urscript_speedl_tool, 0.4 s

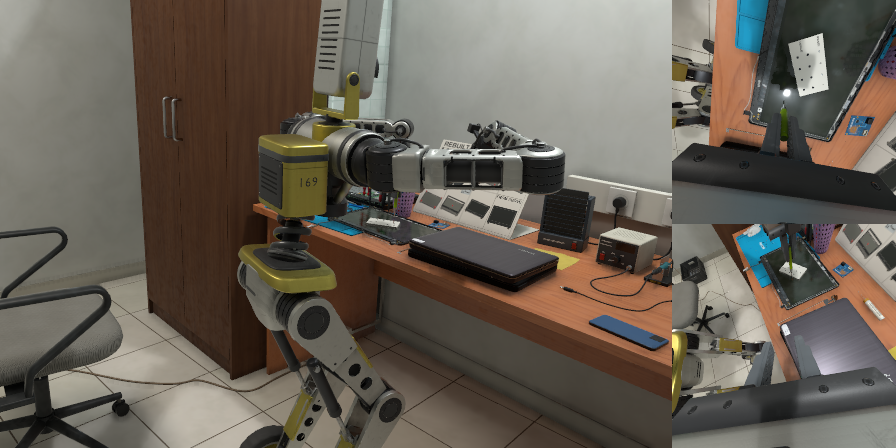R 324 323 1482, -35 71 61, 87 0 49, 30. L 213 430 1785, -2 100 2, 70 1 72, 10. Base. Camera 1320, 1 29 96, 100 -4 0

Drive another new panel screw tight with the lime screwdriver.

speedl(in_tool([0.000, 0.000, 0.000, 0.00, 0.00, 0.00]), a=5) # right
rq_move(186) # right
speedl(in_tool([0.031, 0.040, 0.000, 0.00, 0.00, -2.09]), a=5) # left
rq_move(255) # left
set_base([0.000, 0.000, 0.000])
